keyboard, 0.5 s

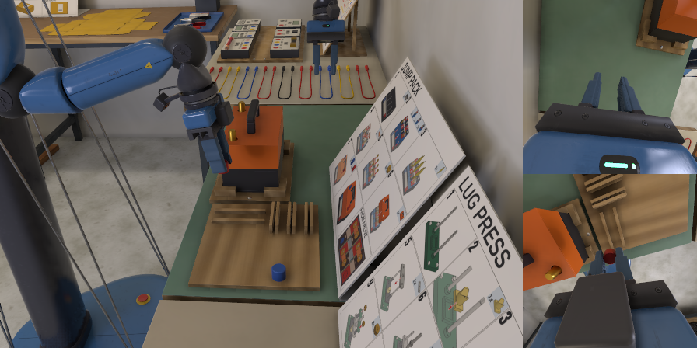R -96 445 802, 20 98 -5, -22 -1 -98, 23. L 148 411 1214, -4 91 -40, -100 0 9, 32. Base. Camera 570, -2 51 86, 100 4 0

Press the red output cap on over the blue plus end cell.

R> d13 r58 w86 q6 x12
